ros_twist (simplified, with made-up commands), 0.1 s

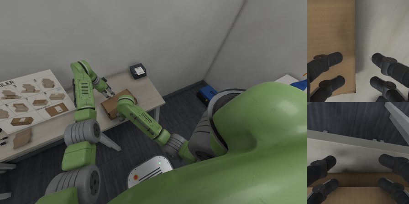R 485 -27 819, 35 6 -93, -21 98 -1, 56, tips 18 -36 146, 18 36 146, -18 36 146, -18 -36 146. L 658 22 896, 12 -24 -96, 98 20 8, 38, tips 19 26 146, 18 -28 147, -18 -26 146, -18 26 146. Base. Camera 95 -33 1481, 49 -26 -83, -46 -89 0

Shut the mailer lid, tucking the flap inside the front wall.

right_twist: {linear: {x: 0.000, y: 0.000, z: 0.000}, angular: {x: 0.00, y: 0.00, z: 0.00}}
right_gripper: {position: 0.056}
right_thumb: {thumb_x: 0.000, thumb_y: 0.000, thumb_z: 0.000}
right_index: {index_x: 0.000, index_y: 0.000, index_z: 0.000}
right_middle: {middle_x: 0.000, middle_y: 0.000, middle_z: 0.000}
right_ring: {ring_x: 0.000, ring_y: 0.000, ring_z: 0.000}
left_twist: {linear: {x: 0.160, y: 0.018, z: -0.079}, angular: {x: -0.01, y: -0.06, z: 0.00}}
left_gripper: {position: 0.035}
left_thumb: {thumb_x: 0.000, thumb_y: 0.000, thumb_z: 0.000}
left_index: {index_x: 0.000, index_y: 0.000, index_z: 0.000}
left_middle: {middle_x: 0.000, middle_y: 0.000, middle_z: 0.000}
left_ring: {ring_x: 0.000, ring_y: 0.000, ring_z: 0.000}
cmd_vel: {linear: {x: 0.000, y: 0.000}, angular: {z: 0.00}}
